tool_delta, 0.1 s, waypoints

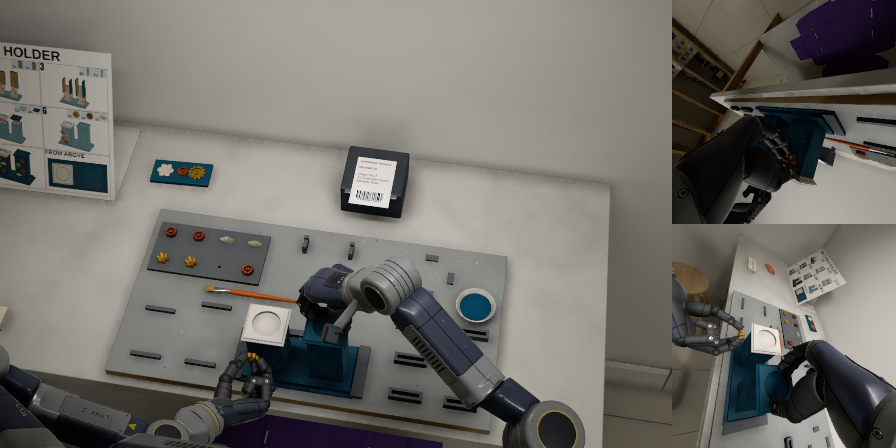R -39 1435 839, 0 100 0, -76 0 65, 42, tips 15 18 124, 24 76 125, 6 75 125, -10 40 66, -21 39 60. L -168 1501 798, 19 0 98, -73 -67 14, 14, tips 16 -33 124, 24 -61 125, 6 -62 125, -9 -40 59, -20 -38 55. Base. Camera 1621, -1 81 58, 100 2 0

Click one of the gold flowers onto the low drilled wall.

R500499510500500501503t502498501i499503500m500501501r500500500l500500500 L497497511501498502486t501490497i499503499m500505498r500500500l500499500 B500500500
